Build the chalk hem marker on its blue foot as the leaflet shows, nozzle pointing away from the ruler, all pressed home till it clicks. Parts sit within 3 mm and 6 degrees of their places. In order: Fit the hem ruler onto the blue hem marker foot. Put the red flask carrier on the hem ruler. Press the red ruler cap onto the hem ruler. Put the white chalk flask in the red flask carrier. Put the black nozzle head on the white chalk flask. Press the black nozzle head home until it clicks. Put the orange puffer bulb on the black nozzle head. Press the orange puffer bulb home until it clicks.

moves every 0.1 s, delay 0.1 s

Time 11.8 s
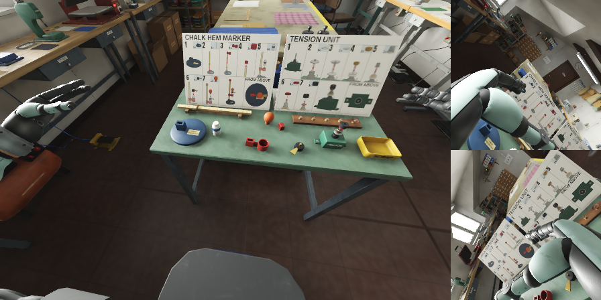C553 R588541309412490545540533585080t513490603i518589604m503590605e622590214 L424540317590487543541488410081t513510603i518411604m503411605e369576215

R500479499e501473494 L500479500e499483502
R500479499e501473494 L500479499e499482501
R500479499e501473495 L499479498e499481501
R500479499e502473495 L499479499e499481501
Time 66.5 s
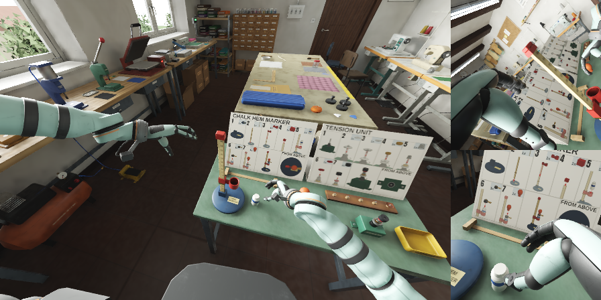C544 R540637330447582520536500593046t513510604i518569605m504569605e600614241 L462584344541589519418545464081t513510603i518411604m503411605e391514280

R503506498
hold
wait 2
R500499499
R499500500
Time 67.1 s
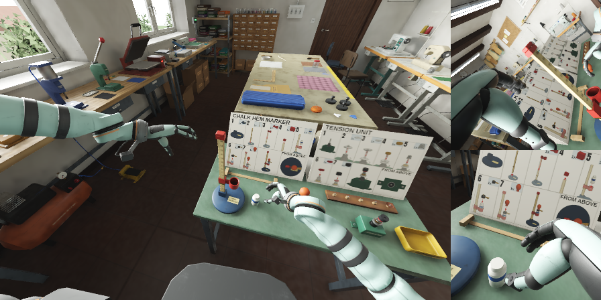C544 R541639330447582521536500593046t513510604i518569605m504569605e600614239 L462584344541589519418545464081t513510603i518411604m503411605e391514280

R494504502
R488510504
R484515505
R484518506
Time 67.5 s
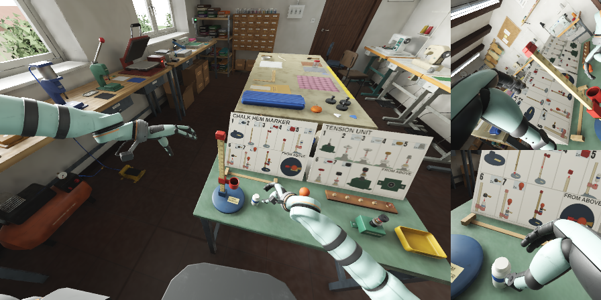C544 R538642331447582521536500593046t513510604i518569605m504569605e597615240 L462584344541589519418545464081t513510603i518411604m503411605e391514280

R488517504
R494515502
R497512500
R498509500
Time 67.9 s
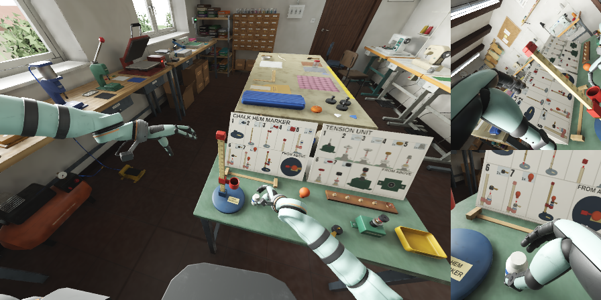C544 R533650333447582521536500593046t513510604i518569605m504569605e592618241 L462584344541589518419545464081t513510603i518411604m503411605e391514280

hold
R500500499
hold
hold
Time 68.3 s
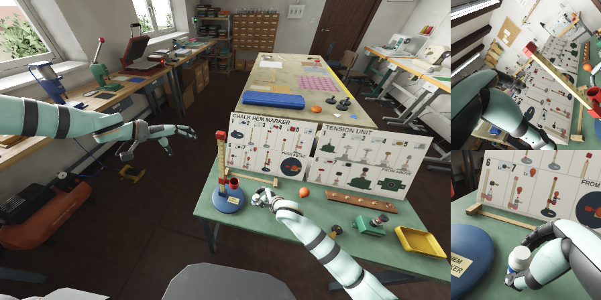C544 R532653333447582521536500593046t513510604i518569605m504569605e590619241 L462584344541589519419545464081t513510603i518411604m503411605e391514280

Rt501507500i500495500m500494500
Rt502511500i500491500m500491500
hold
hold
Rt500503500
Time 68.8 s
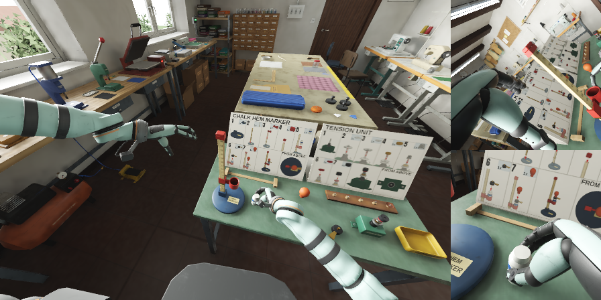C544 R532653333447582521536500593031t514518605i518562606m504562606e590619241 L462584344541589519418545464081t513510603i518411604m503411605e391514280

Rt500504500m499498499
Rt500506500i500498500m499497499
Rt500508499i500497499m499496498
Rt500509499
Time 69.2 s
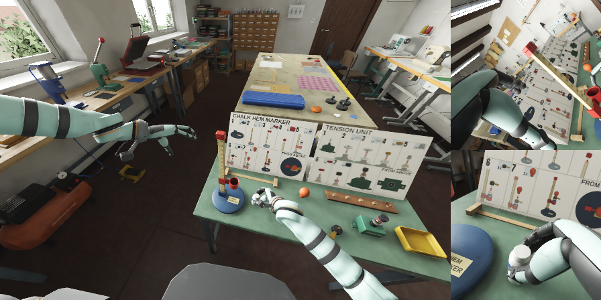C544 R532653333447582521536500593029t514519605i518561606m503561605e590619241 L462584344541589519418545464081t513510603i518411604m503411605e391514280

Rt500509498i500496499m501496499
Rt500510497
hold
R500497499
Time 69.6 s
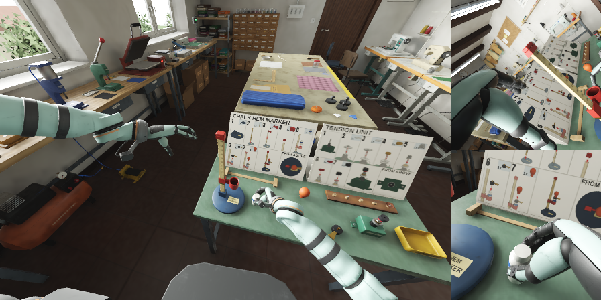C544 R532653333447582521536500593027t514521605i518561605m503561605e590619241 L462584344541589519419545464081t513510603i518411604m503411605e391514280

R500486499e504497504
R501474499e506496507
R501462499e505495509
R500454499e504494512
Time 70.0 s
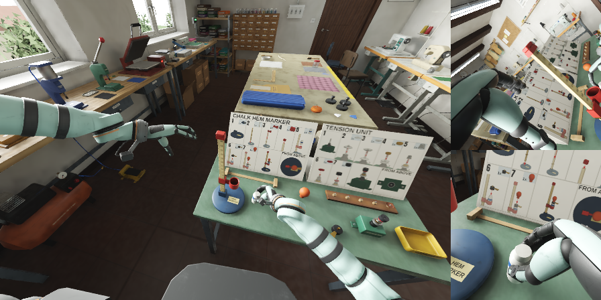C544 R532647333447582521536500593027t514521604i518561605m503561605e592618242 L462584344541589518419545464081t513510603i518411604m503411605e391514280

R497450500e501494516
R493449500500500500500e496495520
R487450501500501501500e489496524
R481452502e482497528
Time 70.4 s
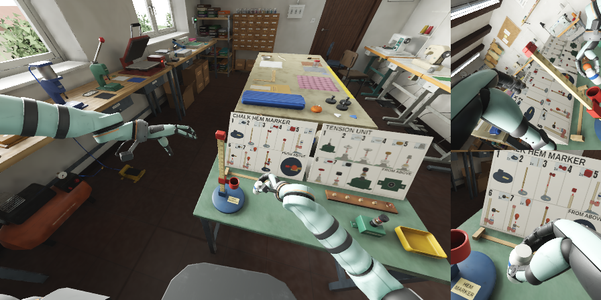C544 R531627333447582521537500593027t514521604i518561605m503561605e592616249 L462583344541589518418545464081t513510603i518411604m503411605e391514280

R470462503501502502500e473499529
R462474504501502502500
R462488505
R468499506
